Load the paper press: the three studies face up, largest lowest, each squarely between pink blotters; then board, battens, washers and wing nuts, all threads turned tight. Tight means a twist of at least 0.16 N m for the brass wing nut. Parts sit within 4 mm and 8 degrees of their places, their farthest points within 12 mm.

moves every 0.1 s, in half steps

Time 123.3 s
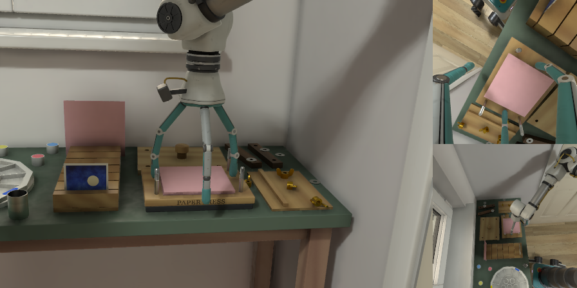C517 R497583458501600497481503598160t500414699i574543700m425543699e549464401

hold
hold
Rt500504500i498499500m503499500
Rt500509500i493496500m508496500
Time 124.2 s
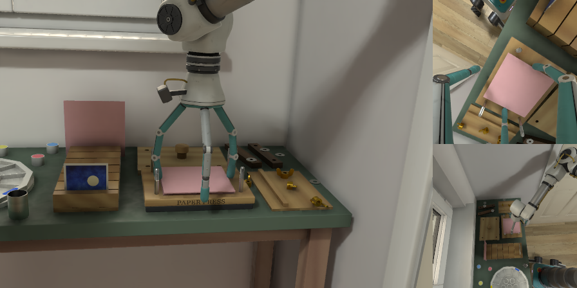C517 R497583458501600497481503598140t500429699i569539699m431539699e549464401

Rt500504501i491496501m509495501
Rm509496501
hold
Rt500502500i492497501m508497501
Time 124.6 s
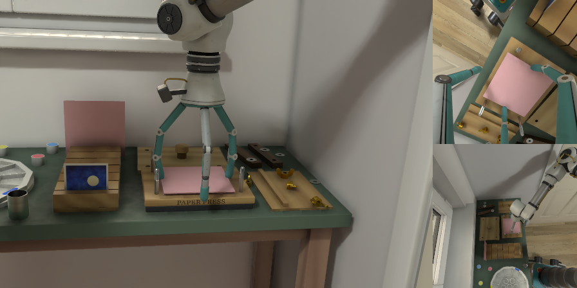C517 R497583458500600497481503598131t500432700i565537699m436536699e549464400

Rt500503500i493497501m507497501
Rt500502500
Rt500496499i496499500m503499500
Ri495498500m504499500
Ri494498500m505499500
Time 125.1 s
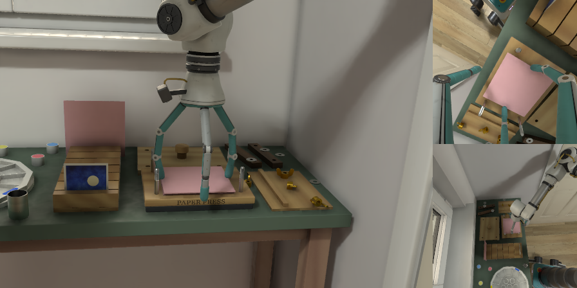C517 R497583458501600497481503598132t500431699i565536699m436536699e549464400

hold
Ri493498501m506499501
Ri492497501m507498501
Rm508498501
Ri491497501
Ri490497501m509498501
Ri489497501m510498501
Rm510497502
Ri488496502m511497502
Ri487496502m512497502
Rm513497502
Ri486496501
Ri485496501m514496501
Ri485495501m515496501
R498500496i484495501
R498496496i483495501m516496501
R498492496
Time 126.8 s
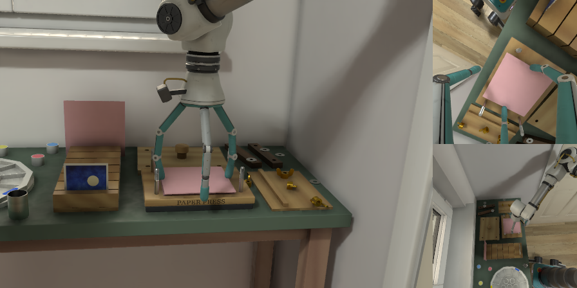C517 R497583458501600497481503598131t500430699i564535699m436535699e549464400

R498484498i482496501m517496501
R498472500i481496501m518496501
R498462500m519496501
R498456498i480497501
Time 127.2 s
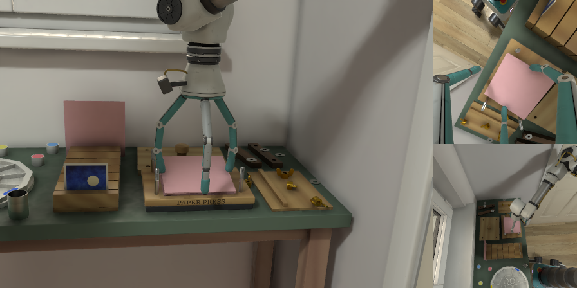C517 R497579458501600497481503598131t500430699i564535699m436535699e549463400

R498452498i479497501m520496501
R498452498m521496501
R498452498i478497501
R496454498i477497501m522496501
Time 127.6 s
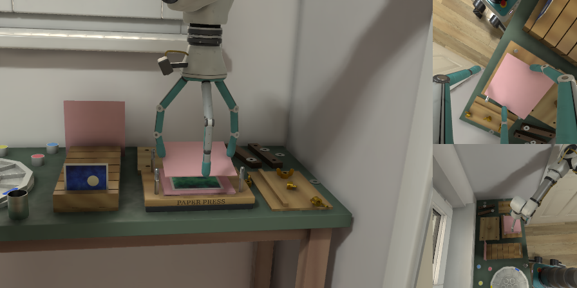C517 R497571458501600497481503598131t500430699i564535699m436535699e551460398

R496460498m523496501
R498470498i476497501m524496501
R498480498
Ri475496501m525496500
